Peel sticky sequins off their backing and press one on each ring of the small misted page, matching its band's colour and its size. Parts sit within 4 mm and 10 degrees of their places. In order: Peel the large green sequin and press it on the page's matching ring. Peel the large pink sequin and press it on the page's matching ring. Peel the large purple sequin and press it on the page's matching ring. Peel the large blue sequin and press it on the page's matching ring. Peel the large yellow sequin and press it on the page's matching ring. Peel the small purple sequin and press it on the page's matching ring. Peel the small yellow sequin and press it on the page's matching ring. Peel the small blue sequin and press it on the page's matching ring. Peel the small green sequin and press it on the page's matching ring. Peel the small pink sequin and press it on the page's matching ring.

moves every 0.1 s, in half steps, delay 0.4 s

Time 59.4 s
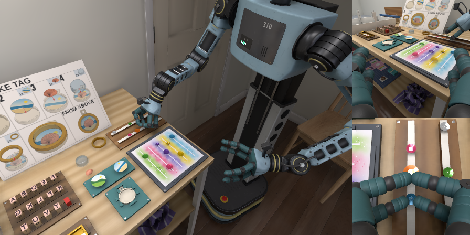C541 R467663417455578457430500572000t519494610i519507610m481511610r481489610e531627506 L546644362401507510510502599112t519566631i519434631m481434631r481566631e665606382

R504480500
R521480489500494500500
R544482471500488500500e500500496
R573490452502480499500
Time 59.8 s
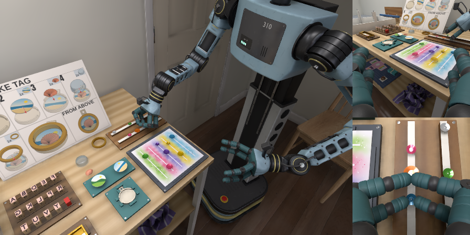C541 R467663417455579457430500572000t519493608i519507608m481511609r481489609e531627505 L546644362401507510510502599112t519566631i519434631m481434631r481566631e665606382

R597494436502474499500
R610498426503468497500
R614500425503468497500
R616498424503466497500e514502462
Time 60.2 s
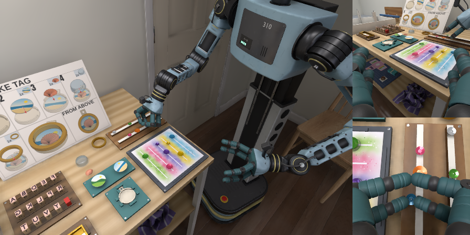C541 R471660414457579455428500569000t519493608i519507608m481511609r481489609e531627505 L546644362401507510510502599112t519566631i519434631m481434631r481566631e665606382

R616500426503468497500e514500460
R616502426503468497500
R613506427501468497500
R599510437501470497500
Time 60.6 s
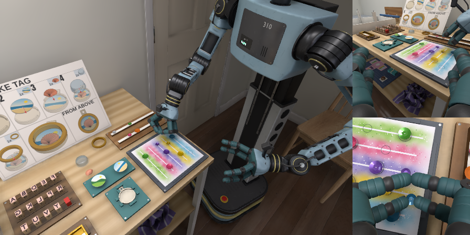C541 R490660401466580450417499555000t519493608i519507608m481511609r481489609e534629500 L546644362401507510510502599112t519566631i519434631m481434631r481566631e665606382

R580514452501476497500
R549518471
R523520488
R506516500
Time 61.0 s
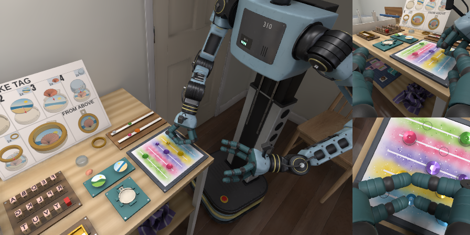C541 R510660388477581447408499539000t519493608i519507608m481511609r481489609e537629493 L546644362401507510510502599112t519566631i519434631m481434631r481566631e664606382

hold
hold
hold
R499502503
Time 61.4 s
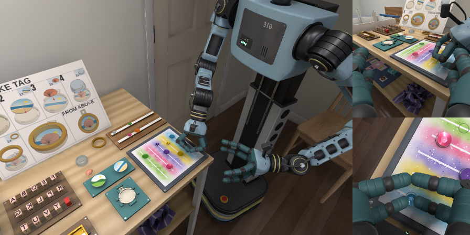C541 R518664383482582446405500531000t519493608i519507608m481511609r481489609e539628488 L546644362401507510510502599112t519566631i519434631m481434631r481566631e665606382

R498506501
R498510501
R500508500
R501506502
hold
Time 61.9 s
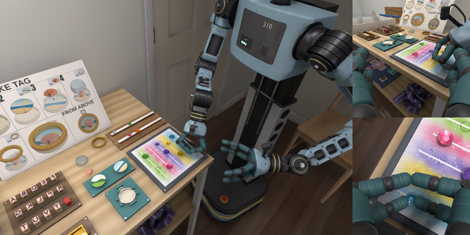C541 R518664383482582445405500531000t519493608i519507608m481511609r481489609e540628489 L546644362401507510510502599112t519566631i519434631m481434631r481566631e665606382

hold
R501502502r500503499
R501500502t500498500i500502500m500499499r500501499
Rt500494501i500506501m500502500r500498500
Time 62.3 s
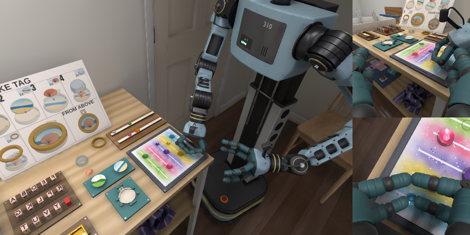C541 R518666383482582445405500531000t519493608i519507608m481511609r481489609e540628488 L546644362401507510510502599112t519566631i519434631m481434631r481566631e665606382

R501498502t500491501i500508501m500505500r500495500
R502486504i500507501r500495501
R498470505m500504501
R480464515498504501500i500502500m500502500e485498506
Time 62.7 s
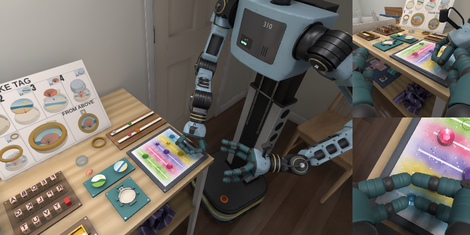C541 R518666383482582446405500531000t519493608i519507608m481511609r481489609e540628488 L546644362401507510510502599112t519566631i519434631m481434631r481566631e664606382

R457468527498510501500e480498515
R428480541498518501500e478498524
R409488553498524501500e480498530
R395496561497528503500e480498534
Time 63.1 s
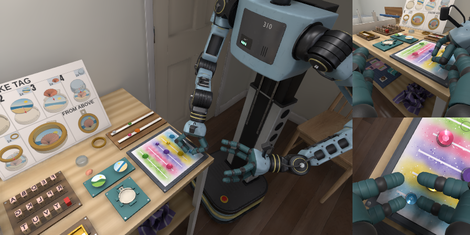C541 R518664383482582445405500531015t519484609i519515610m481515609r481485609e540628489 L546644362401507510510502599112t519566631i519434631m481434631r481566631e665606382

R392498564497528503500e480498534
R391498565497528503500e479498533
R391498565497528503500e479496528
R391498565497530503500e478494526
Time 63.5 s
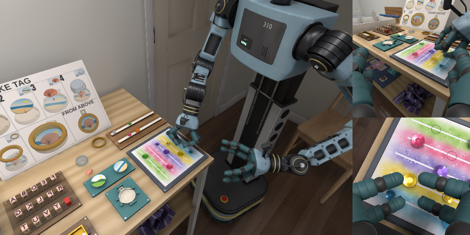C541 R507660389478581446408500539016t519484609i519516609m481516609r481484609e536628492 L546644362401507510510502599112t519566631i519434631m481434631r481566631e665606382

R392498564497530503500
R391498567499530503500
R393498566497528503500
R391500567497528503500
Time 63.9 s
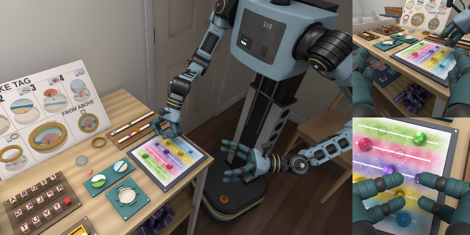C541 R488660399468580449416500554016t519484609i519516609m481516609r481484609e532628498 L546644362401507510510502599112t519566631i519434631m481434631r481566631e665606382

R394502563497528503500
R408502555499526503500
R428504545499520503500e478488505
R458514528
